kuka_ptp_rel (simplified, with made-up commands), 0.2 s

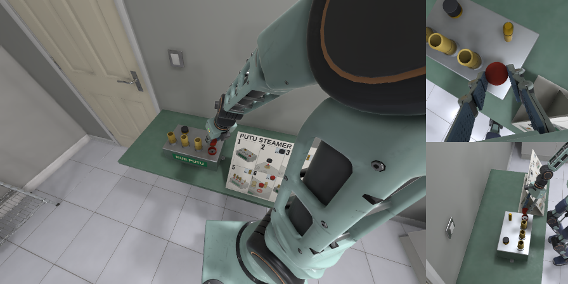R joints -46 5 -29 134 21 18 150, 434 154 205, 36 19 -91, 48 -88 1, 38. Torso joints 371. Camera -4 138 704, 65 3 -76, 4 -100 0

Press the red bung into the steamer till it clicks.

PTP_REL {A1 5.60, A2 3.17, A3 5.56, A4 1.89, A5 12.36, A6 -4.24, A7 -12.73}
GRIP(28.2)
